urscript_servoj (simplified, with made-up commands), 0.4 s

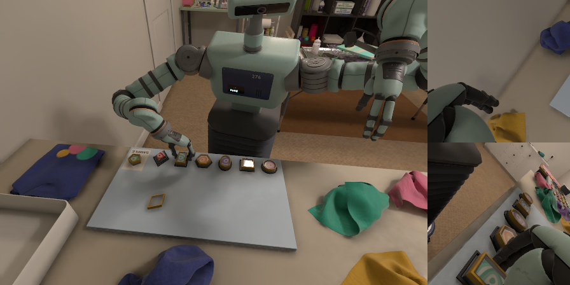R joints 54 56 -24 117 129 -103 -9, 447 -149 34, 0 0 -100, -18 98 0, 26, tips 13 19 104, 16 57 105, 3 58 105. L joints 98 95 -34 117 133 -118 90, 480 291 306, 0 0 -100, -100 0 0, 81, tips 13 10 103, 18 -89 104, 3 -90 105. Torso joints 116. Base. Camera 925 90 560, -73 -20 -66, -28 96 2
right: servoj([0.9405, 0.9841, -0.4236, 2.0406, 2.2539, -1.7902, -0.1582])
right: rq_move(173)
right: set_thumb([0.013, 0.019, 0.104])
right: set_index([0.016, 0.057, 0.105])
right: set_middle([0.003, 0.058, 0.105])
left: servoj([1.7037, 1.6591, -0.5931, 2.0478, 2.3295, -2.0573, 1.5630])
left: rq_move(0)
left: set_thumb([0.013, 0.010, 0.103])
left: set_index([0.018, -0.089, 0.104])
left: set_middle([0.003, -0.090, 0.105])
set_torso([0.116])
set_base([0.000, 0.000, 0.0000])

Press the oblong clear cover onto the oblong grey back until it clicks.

right: servoj([0.9363, 0.9830, -0.4223, 2.0410, 2.2495, -1.7886, -0.1598])
right: rq_move(164)
right: set_thumb([0.013, 0.017, 0.104])
right: set_index([0.016, 0.060, 0.105])
right: set_middle([0.003, 0.060, 0.105])
left: servoj([1.7031, 1.6601, -0.5928, 2.0491, 2.3297, -2.0567, 1.5633])
set_base([0.000, 0.000, 0.0003])
